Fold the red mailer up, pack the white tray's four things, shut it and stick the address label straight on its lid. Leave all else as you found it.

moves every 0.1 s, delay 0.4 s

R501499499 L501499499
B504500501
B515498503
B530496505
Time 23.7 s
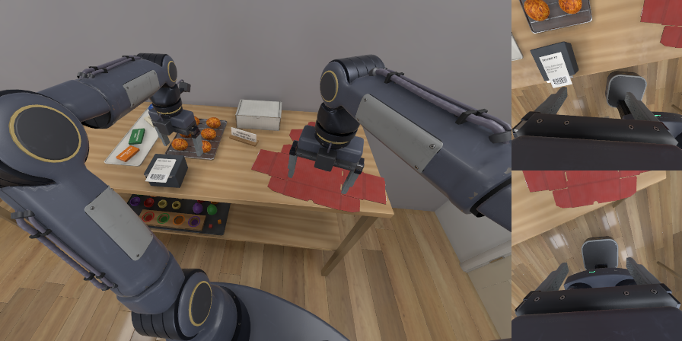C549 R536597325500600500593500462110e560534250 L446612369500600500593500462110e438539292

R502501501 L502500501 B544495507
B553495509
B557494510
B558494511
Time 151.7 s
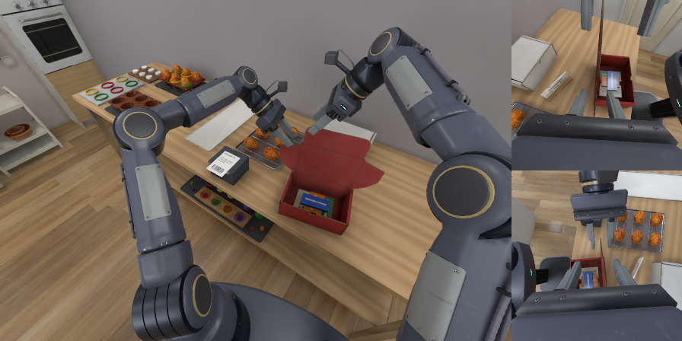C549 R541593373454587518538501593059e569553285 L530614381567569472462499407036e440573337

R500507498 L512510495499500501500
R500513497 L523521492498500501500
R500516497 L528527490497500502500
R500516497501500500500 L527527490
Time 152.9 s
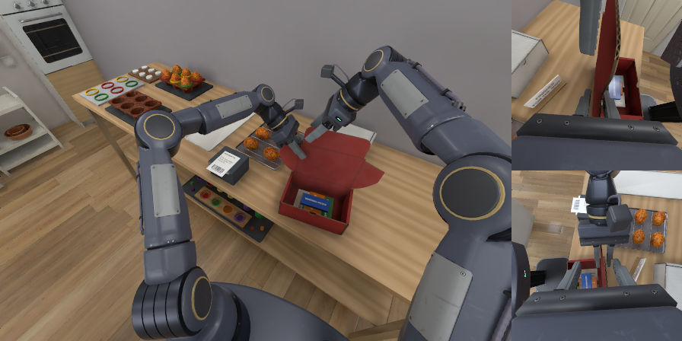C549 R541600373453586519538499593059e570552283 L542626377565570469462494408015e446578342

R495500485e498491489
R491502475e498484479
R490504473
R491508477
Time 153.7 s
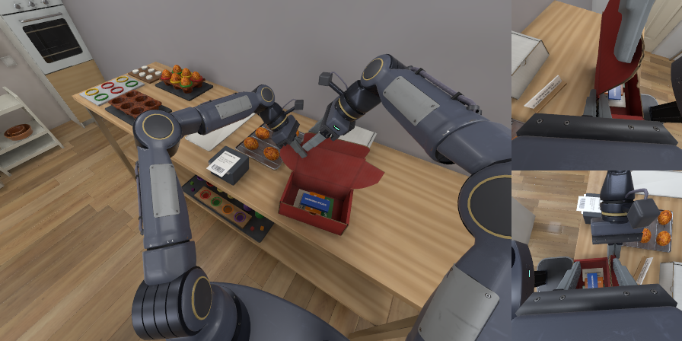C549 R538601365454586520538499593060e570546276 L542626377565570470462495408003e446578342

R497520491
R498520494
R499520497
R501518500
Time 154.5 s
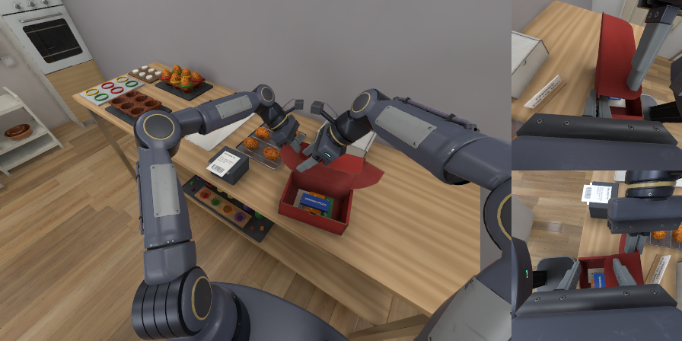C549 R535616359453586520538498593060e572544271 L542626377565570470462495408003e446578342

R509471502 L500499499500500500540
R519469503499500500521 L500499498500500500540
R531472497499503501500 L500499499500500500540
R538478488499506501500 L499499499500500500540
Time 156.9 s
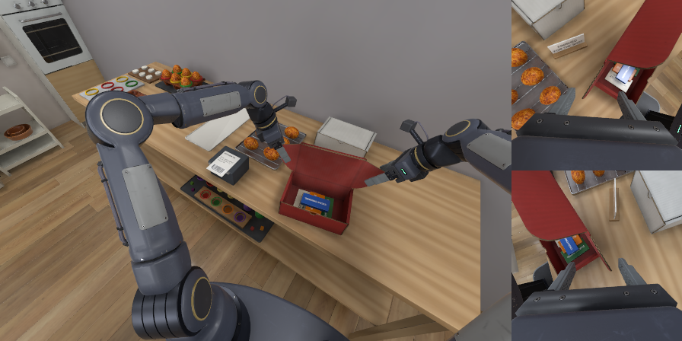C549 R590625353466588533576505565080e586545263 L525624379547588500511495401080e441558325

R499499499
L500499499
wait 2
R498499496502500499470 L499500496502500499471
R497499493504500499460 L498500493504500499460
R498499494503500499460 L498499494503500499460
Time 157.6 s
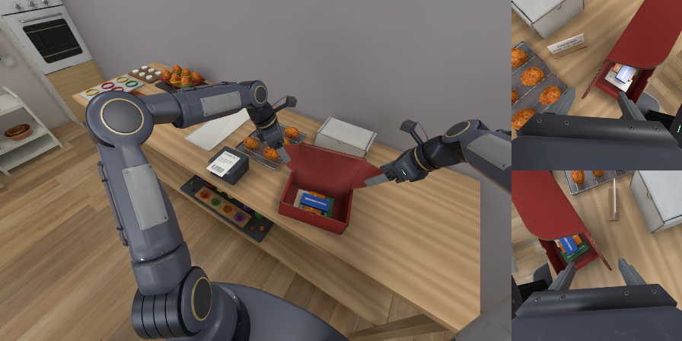C549 R590624353466588534576505564080e586544263 L525624379547588500511495401080e441558326

R500499497501500499460 L499499497501500499460
R500500500 L500500499500500500460
R499500500500500500460 L500500499500500500460
R499499499500500500460 L500499499500500500460
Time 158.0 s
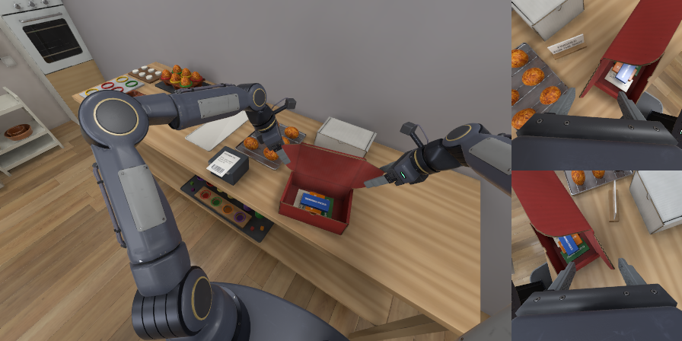C549 R590624351467587537576502564080e586543261 L525624377548587504511498401066e440556324

R499499498500500500462
hold
hold
hold
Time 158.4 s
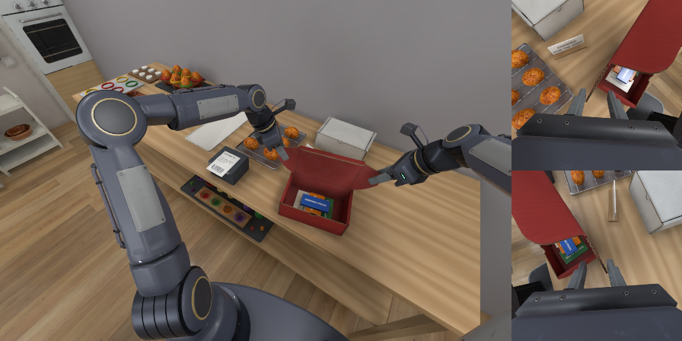C549 R590624351467587537576501564030e585543260 L525625377549587504511498401040e439556323

R502500499500502500500 L498500500500498500500
R500500497500509500500 L499500497500491500500
R497500495500517499500 L499500494501484501500
R495500494500520499500 L500500492501480501500
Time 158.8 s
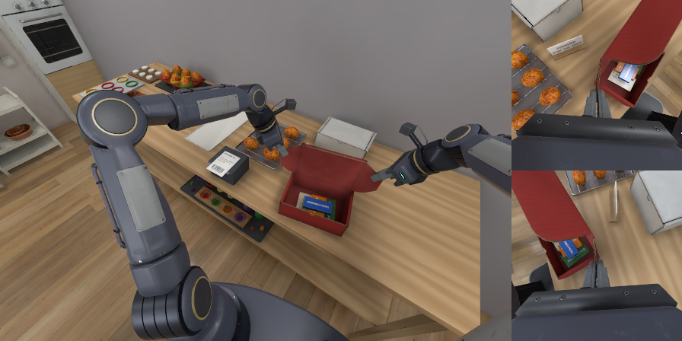C549 R589624351467587537576502565002e585543260 L525624377549587503510498401002e440556324

R494500494500521499500 L501500491500478501500
R494500495500520500500 L502499492499479501500
R493500496499520500500 L502500493500480501500
R492500497499521500500 L502500493500479501500
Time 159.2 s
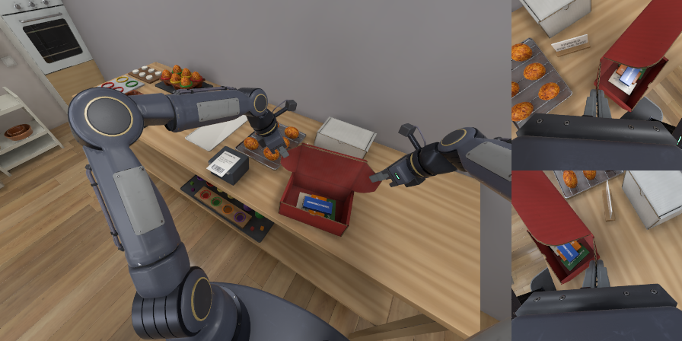C549 R588624350475587543587501549002e582540256 L526624375547587513528499404002e441551318

R492500497500520499500 L503500492500479501500
R491500498499520499500 L503500493499479501500
R491500498499520500500 L504500493499479501500
R491500499499520500500 L505500494499480501500
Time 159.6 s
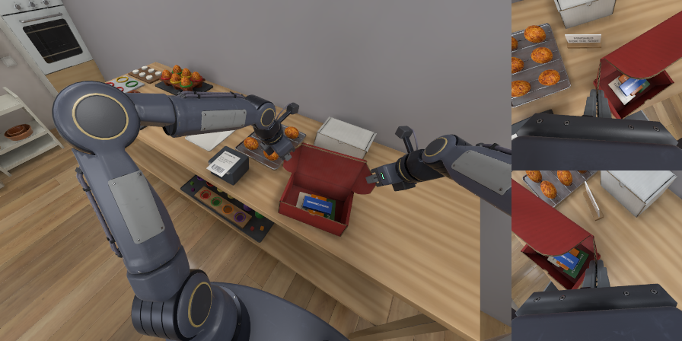C549 R585624349487587548597501525002e578538253 L527624372542587525552499414002e444547313

R491500500499520500500e467498507 L505500494500480501500
R491500501499520500500e463500509 L506500494500479500500
R491500501500520499500 L507500495499479500500
R491500501499520500500 L507500496499480500500
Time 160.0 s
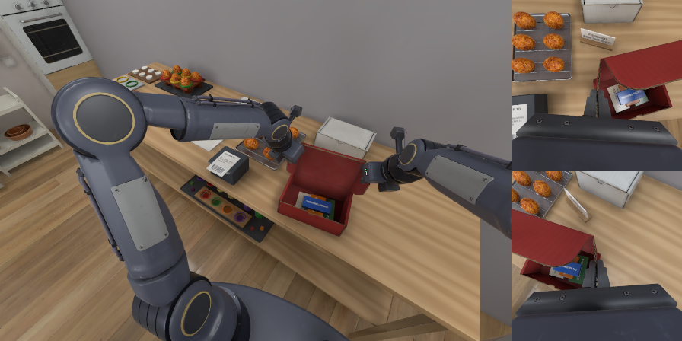C549 R581624349502587549600500496002e569536252 L529624370532588536575500433002e450542308

R493500502499518501538 L506500496498481500538
R501501499497509506500 L498500499493490498500
R511501494494500511500 L488501503488499496500
R521502490492496515500 L479501507484504494500
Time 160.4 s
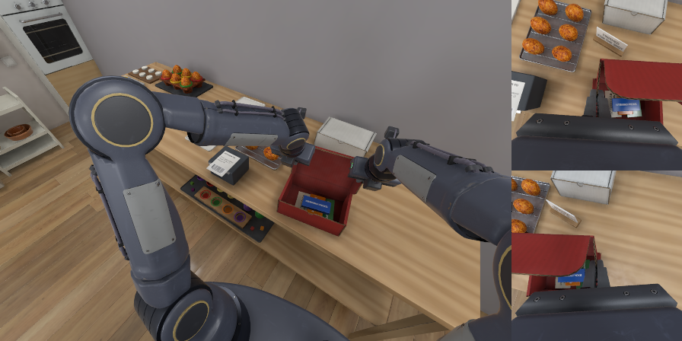C549 R578624349517587546594500466002e554535254 L532624368520588544591501458002e457541306

R522499491493495516500 L479499508484505493500
R518490494494495515500 L484491508485505493500
R513483498494495515462 L490483508485505494463
R512479506494495515500 L496479513485505494500
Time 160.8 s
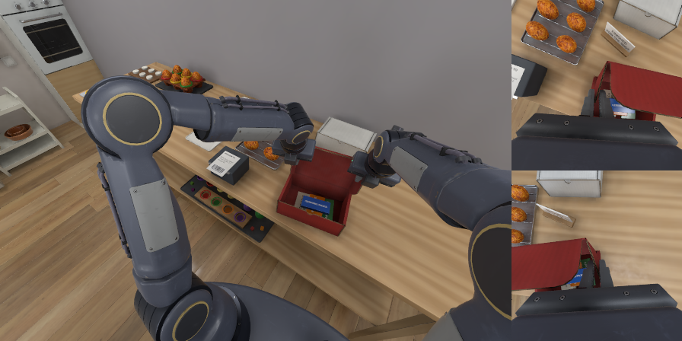C549 R580624348512591539590506457017e552536257 L530625368518592536595494469016e459541308

R513480514494495515500 L500480518485505494500
R510489519493495515500 L506490520485505494500e507525535
R505502519493495514500 L511502517485505494500
R500514512495496512500 L508514509488504495500
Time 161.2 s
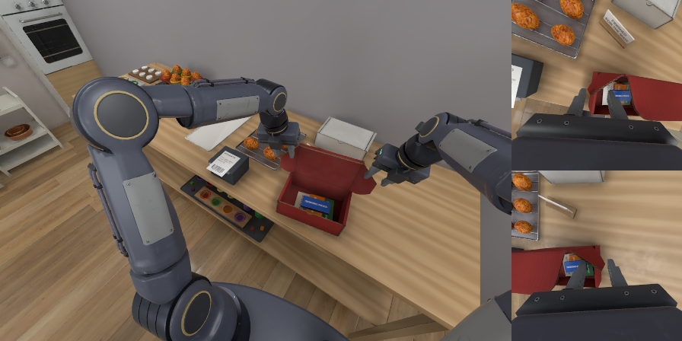C549 R588619348486595529589525463036e569539261 L524619373530595510590475465040e452546314

R499519503497497509500 L503518502492503497500
R499512498 L500512498496501498500
L500504498
R499500498500500500500
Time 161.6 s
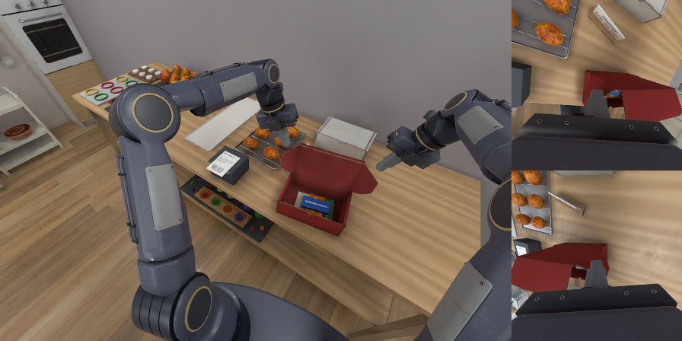C549 R591619355465592518585539466000e576548275 L527619380538592488585460465000e454556327

hold
R500500499
hold
R495499496500501500500 L501499496500502500500
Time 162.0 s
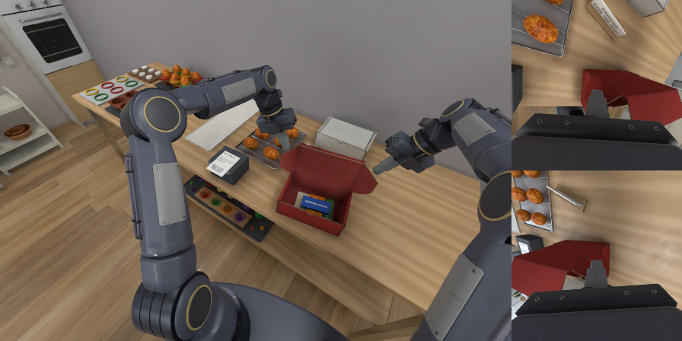C549 R590622355462591517584542466000e578549277 L527622380539591484584458466000e454558329

R486499490500504500500 L503499491500504500500
R481499488500504500500 L505499488500504500500
R482498492 L507498487
R483499496 L509499486
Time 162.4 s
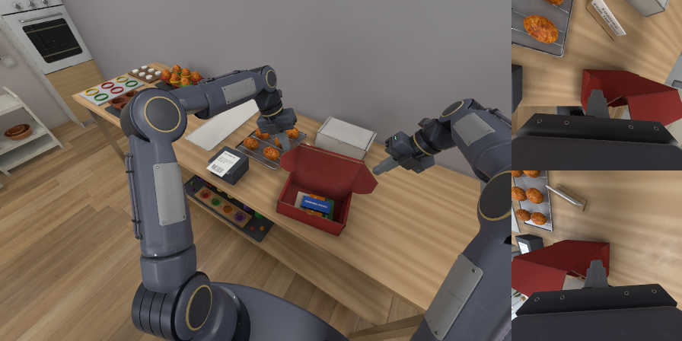C549 R590622355461591516584542466000e578549277 L527622380539591484584458466000e454558329

R483499496 L509499484
R483502489 L503502480
R485506480e493490486 L495506475
R485512474 L490512472
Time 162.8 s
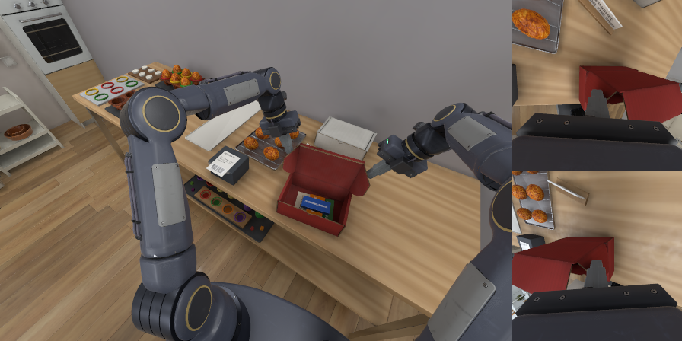C549 R582622351462591518583542463000e574545272 L530622375538591482582458462000e455557328

R486517475 L490517473
R487522476 L491522475
R489524479 L492524478
R490526482 L492526481
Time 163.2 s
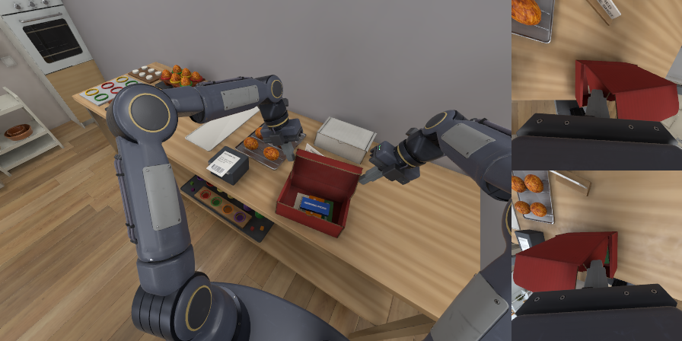C549 R577624346463591518583542463000e573542268 L529624368538591483583458462000e453554325

R492527485 L493527484
R493529488 L495529487
R495532490 L496532489
R497525493500500500500 L498524493
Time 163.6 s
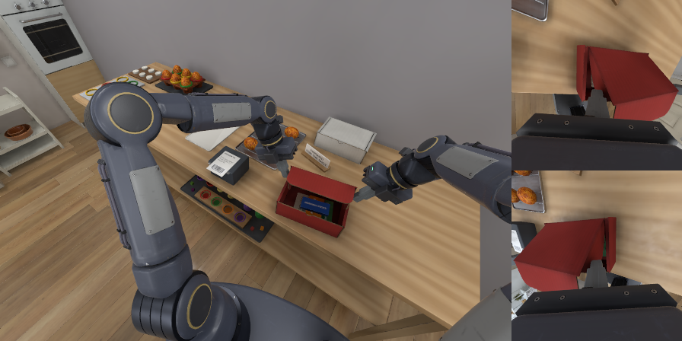C549 R573633336462591518583542463000e573540262 L525633358538591482582458462000e448551320

L499512496
R503501496500500500540 L495501503501504499500
R511495493500500500540 L487495511503511498500
R517490492500500500540 L486492520504516496500
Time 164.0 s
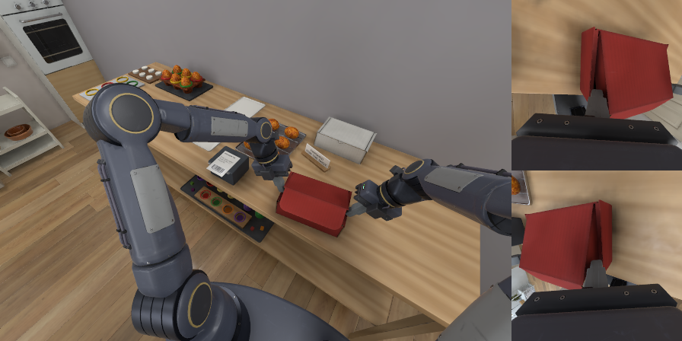C549 R571645332462591518583542463000e574540264 L523645353538591482582458462000e447552321

R517484493500500500540 L491491526504517496500
R512480496500497499540 L499492530505517496500
R508477498501490497540 L505493529505517496500
R504475500502485495540 L508494529505517496500
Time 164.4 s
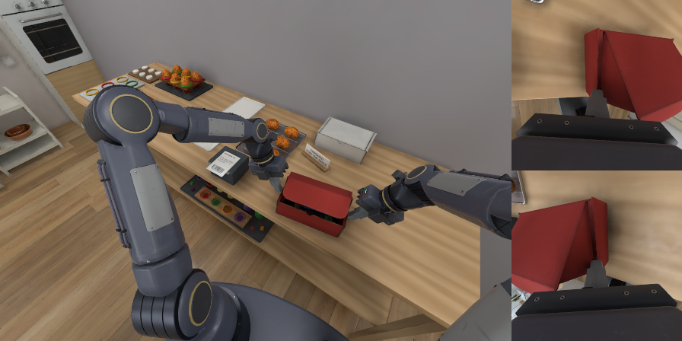C549 R573645330462591518583542463000e575541263 L520645356538590481577457453000e446553323

R502475501503483494540e494497494 L509494529505517496500e509524523
R501475501503483493540 L511494528505517496500
R501475501502483493540 L514495526504517496500
R502476501502483494529 L520497520504517495500
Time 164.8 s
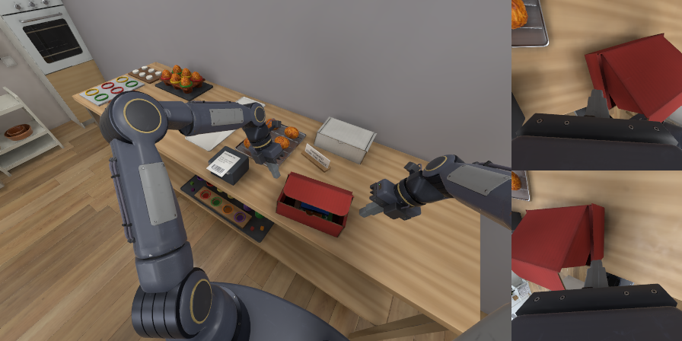C549 R578637329463592516587540471000e576539259 L520642368539589477560457433000e445559329

R502476501502482494500 L526500514505517495500
R501475501502482494500 L529503507505517496500
R500475502503483493500 L531504502505517496500
R497478503503483494500 L530505499505517496500
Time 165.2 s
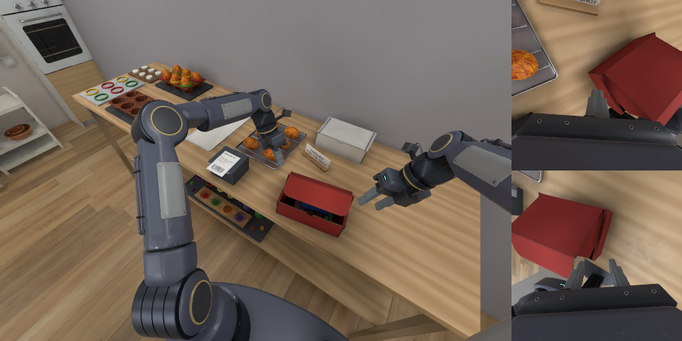C549 R579626329469595511595531495052e574538255 L525640380538588472538458417000e451569338

R491480506502483494500 L531505498505517495500
R486486509502483494500 L529507497505516496500
R481493510502483493500 L528510495505517496500
R479498510502482493500 L525514490505517496500
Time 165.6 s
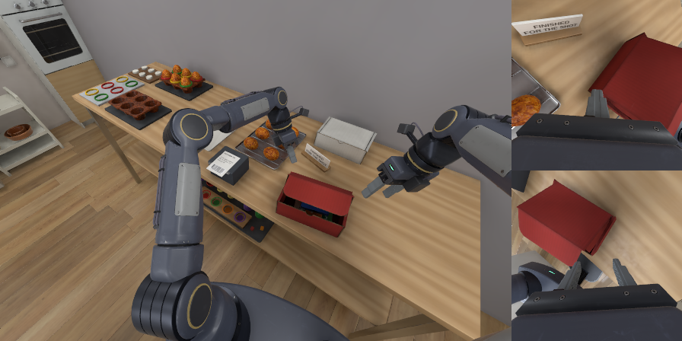C549 R579616331476597507595522521059e573537253 L537641383536588469513462408000e462578344

R478500511503483494500 L521517486505517495500
R478502511503483494500 L518519484505517495500
R478502510503483494500 L516520483504517496500
R478501511503482494500 L513517486503513497500
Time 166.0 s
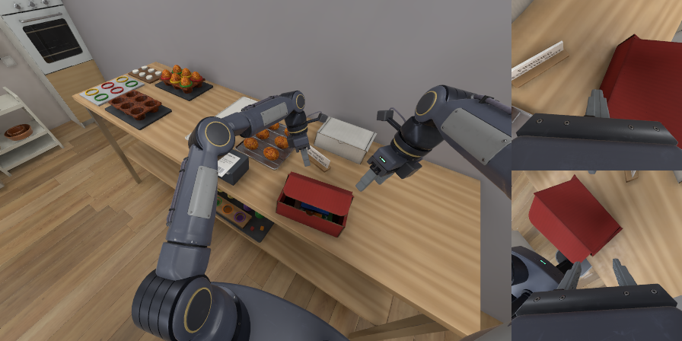C549 R573611334484599505588512545059e571537255 L550645382533588466487469406000e474585346

R479501511502483494500 L506507493502506498500
R478501510502483493500
R478501510503483493500e485502510
R479501510503483494500e485503509 L499499499
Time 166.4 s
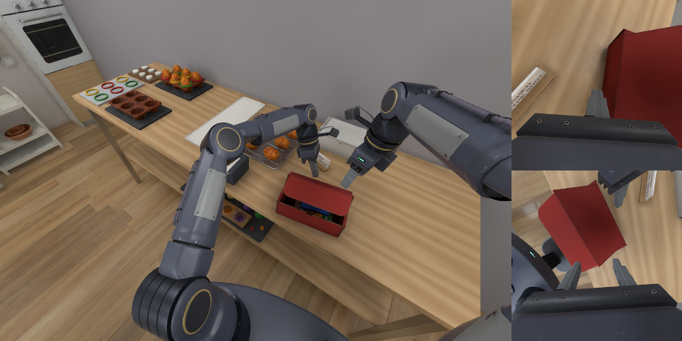C549 R562612340492600506572502569059e566538259 L558655375529588464461477411000e481590347

R479501511503483494500
R483501508502487495500
R491500503
R498500500500498500500
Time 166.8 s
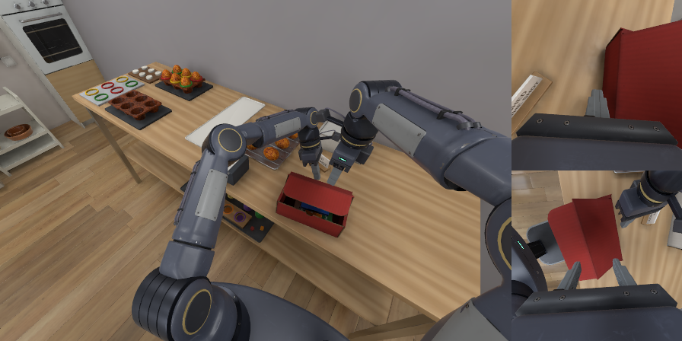C549 R554612344500600508555494583059e562538262 L558655375530588464459478412000e481590347

R501499499
hold
R499504495 L499499497
R496514489 L498499494
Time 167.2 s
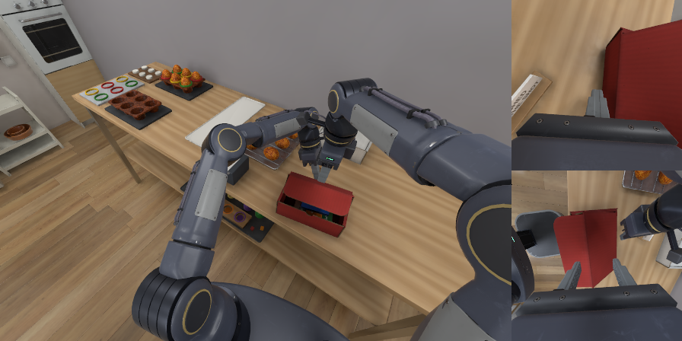C549 R549613347504599510541489590059e558539265 L558655375530588464459478411000e481590347

R493521485500501500500 L496499491
R492524483 L496499490500501500500
R494523487 L497499493
R498523493501500500500
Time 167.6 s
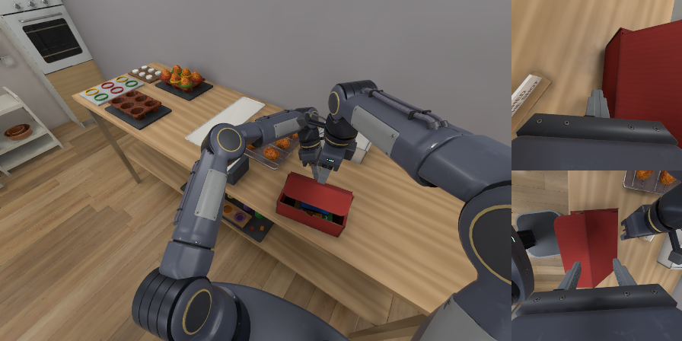C549 R549614346504599510541490591059e558539265 L558655374530588464459478411000e480590347

R500520500
R502518503
R503516505
R504515507501500499500
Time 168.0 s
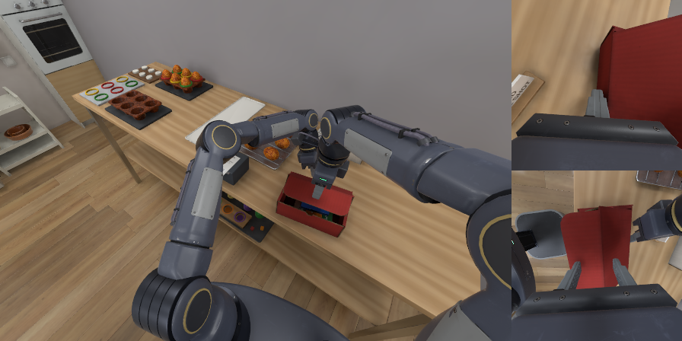C549 R546624341504599510542489590059e558538263 L557655371529588464458478412000e478588347

R505512509
R505511510
R504510507504500499500
R500512499509500496500
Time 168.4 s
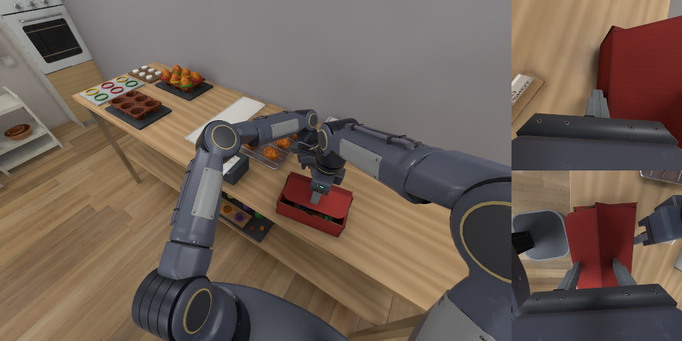C549 R547633343504599511542489590060e557540267 L557655371529588464458478412000e477588347

R497513493512500494500
R497514492513500493500
R497513493
R497511493496500502500
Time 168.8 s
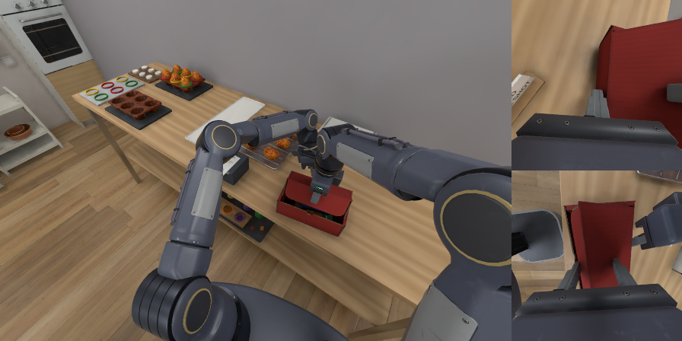C549 R548637346505599514542485590060e556542270 L557655371529588464458478412000e477588347

R498510494487500507500
R499510495483500508500 L500500499
R499511495482500508500
R499511496482500509500e509517529
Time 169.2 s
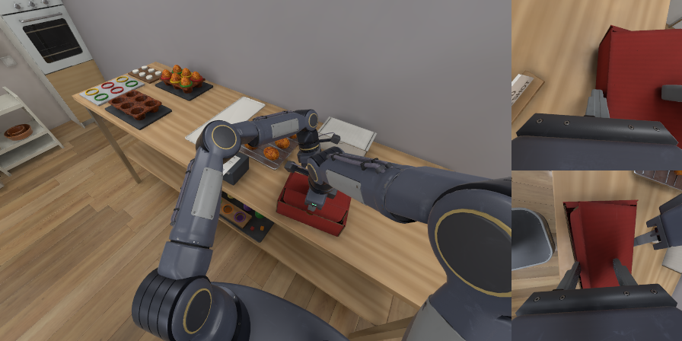C549 R547642344512595527540470587061e551539265 L557655371529588464458478412000e478588347

R499509497486500508500
R499505498492500504500
hold
hold
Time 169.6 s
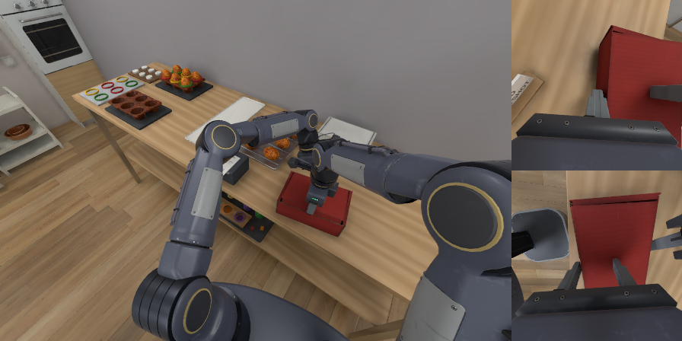C549 R546646342502600504542495591059e556543273 L557655371529588464458478412000e477588347

hold
R501482499500500500460 L497485506500500500538
R504464499501500500500 L493471513501500500500
R516462500 L488465514504502497500
R530472501501499499500 L482468512507504494500
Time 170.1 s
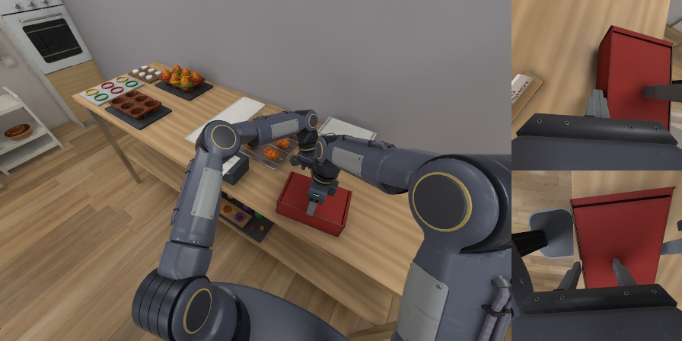C549 R546648342497600495542506590060e558547279 L557655371529588464458478412000e477588347

R540482503502500499500 L473475508508504492500
R543490502 L467483501509504491500e452481494
R546493502502500499500 L462488497510505490500e445482491
R544494503 L462493494510505490500e447484487
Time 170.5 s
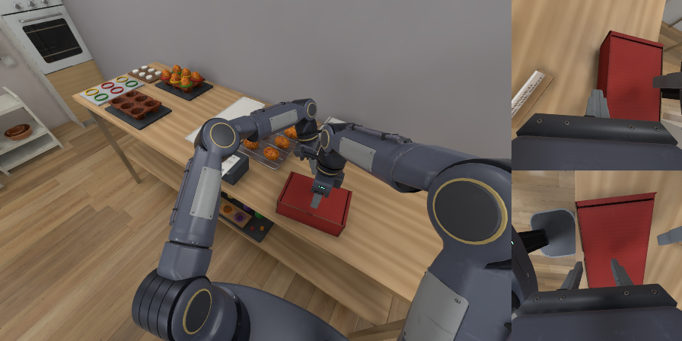C549 R549638342497600496542505591045e560544274 L554646376530589465457480412003e476584346

R545494503502500499500 L460494493510504490500e448486483
R542495502502500499500 L460494493509503490500
R526497500 L462494494508503490500
L462494494508503489500
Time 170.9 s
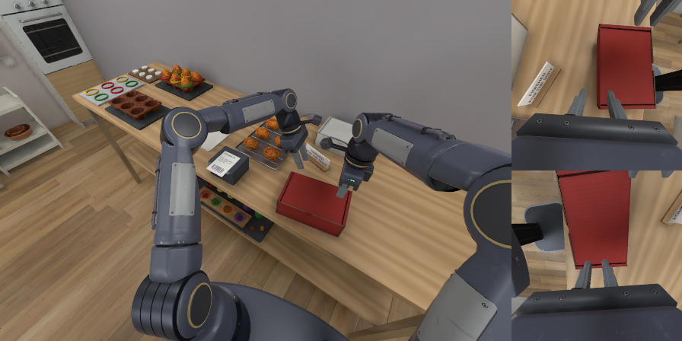C549 R569632344499600499542502591020e569544271 L539637377541588476449501414038e451574341

L462494494508503489500
R499499499 L460494494509502489500
L461494494509501489500
L461494494510499490500
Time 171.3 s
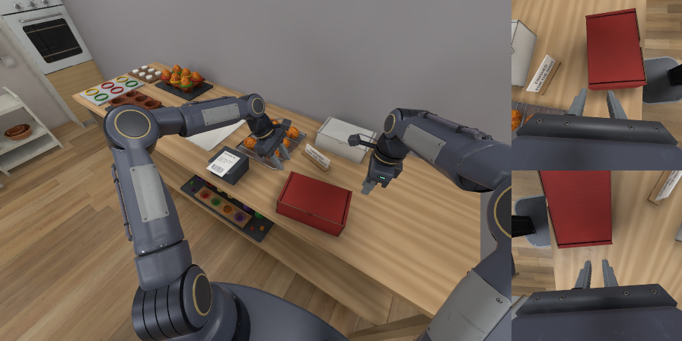C549 R583630345499600500542500591020e573544271 L524635375552584485447518417038e435570334

L462494494511496493500
L461494493512494495500
L461494493513492497500
L461495494514490498500
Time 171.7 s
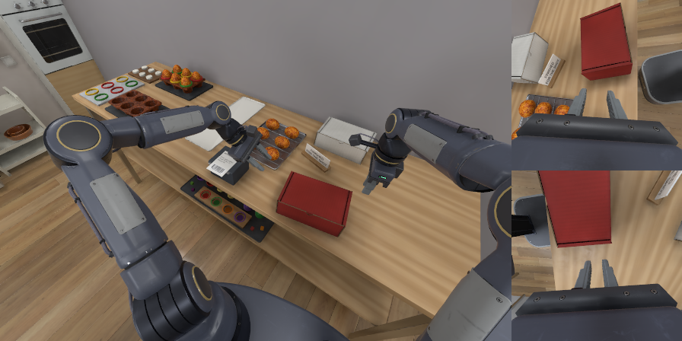C549 R583630345500600500542500591020e574544271 L507633373565576494449537422038e417568321

L462495494515489499500
L460495494516489500500
L460494494516490500500
L461494494516490500500
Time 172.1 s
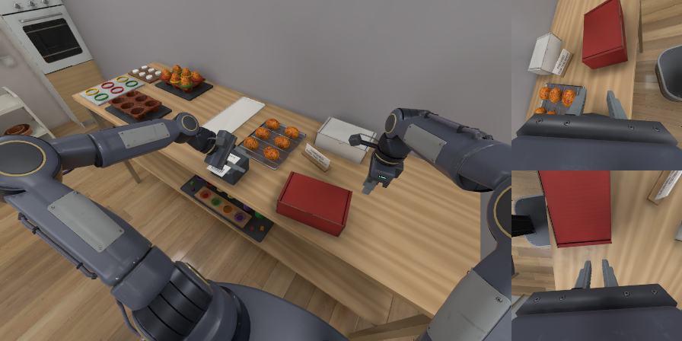C549 R583630345500600500542500591020e574544271 L491631371571570513459555427038e405565303

L461495494517490501500
L463499495517490501500
L468510498517491501500
L478522501516492501500
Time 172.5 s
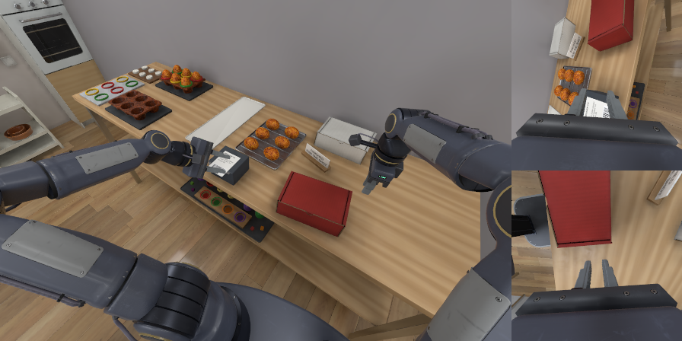C549 R583630345500600500542500591020e574544272 L474628369567563539470571436038e398563282

L490532504517491502500
L500533505516492502500
L503521502510495501500
L502508500
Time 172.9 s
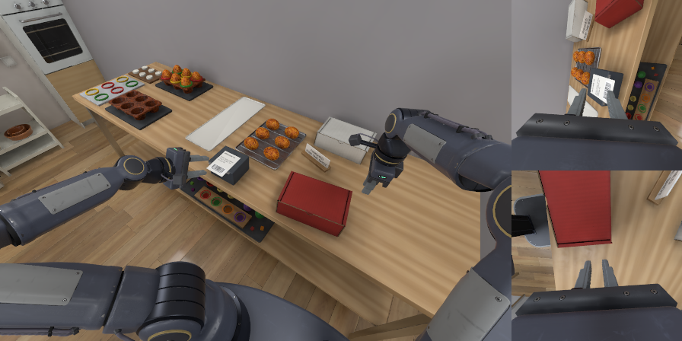C549 R584630345500600500542500591020e574544272 L458631368558549565478586455038e389577264

hold
hold
hold
hold
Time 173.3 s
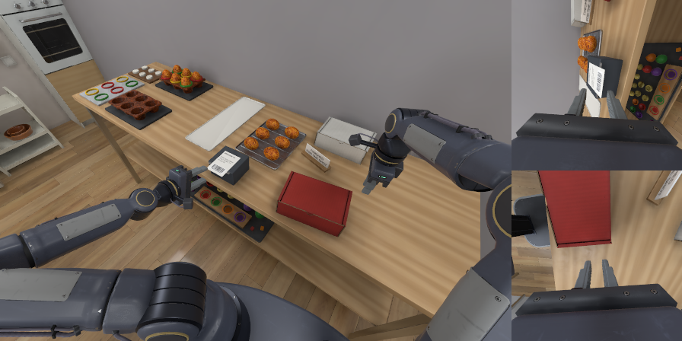C549 R584630345500600500542500591020e574544272 L457641369551537578480593469038e384587267

hold
R501500499
hold
hold
hold
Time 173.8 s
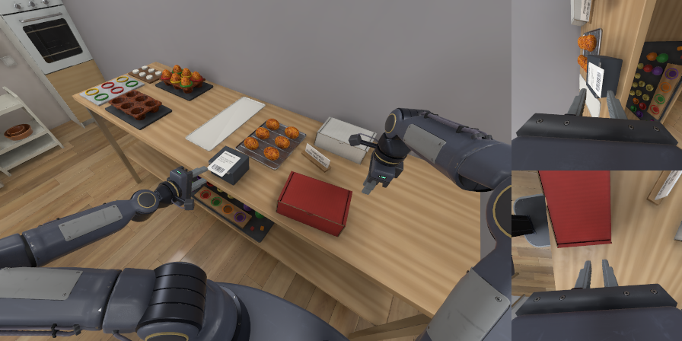C549 R584630345500600500542500591020e574544272 L457642369551537578480593469038e384587267

L510505512
L519510524
L521512528
L516510522
L508505510
hold
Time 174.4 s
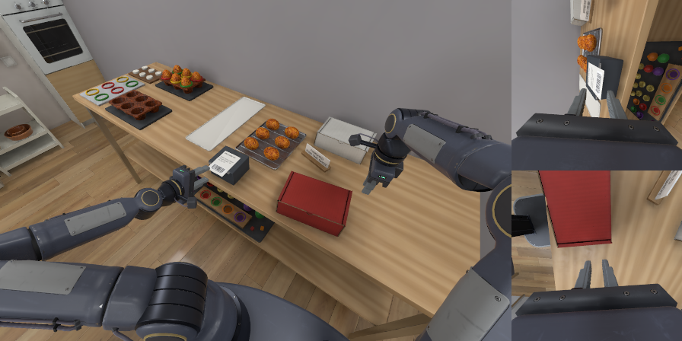C549 R584630345500600501542500591020e574545272 L460643373551537578480593469038e384587271

hold
L501498499500500501496
hold
L501499499
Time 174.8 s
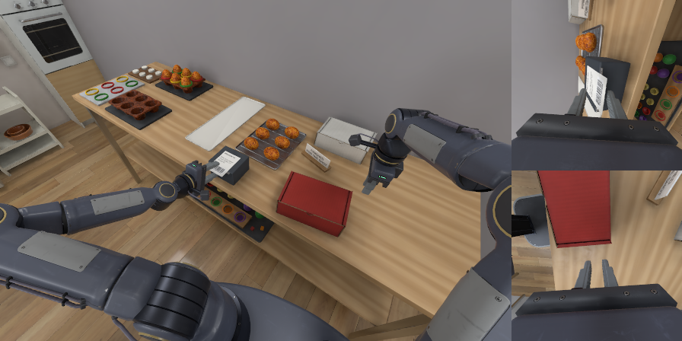C549 R584630345500600500542500591020e574544271 L465647381551537578480593469038e386587287

hold
L500499498500500500496
hold
L500499499500500500496
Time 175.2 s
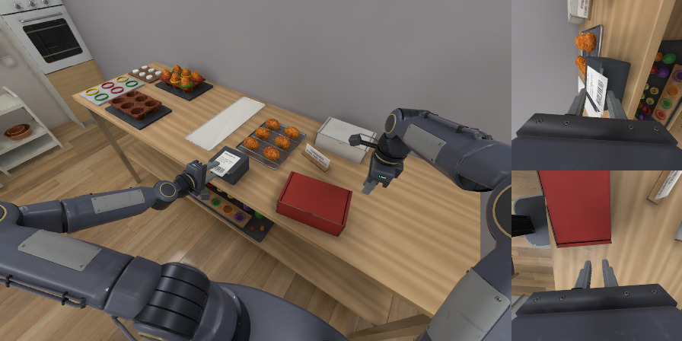C549 R584630345500600500542500591020e574544272 L465647381550538578479593469036e386586288

hold
L501499499501500500496
hold
L501499499500500500496
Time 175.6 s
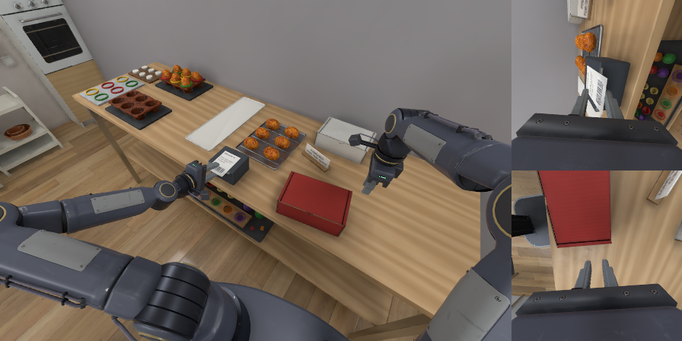C549 R584630345500600500542500591020e574544272 L465647381550538578479593469026e386586288

hold
L500499499500500500496
hold
L500499498500500500496
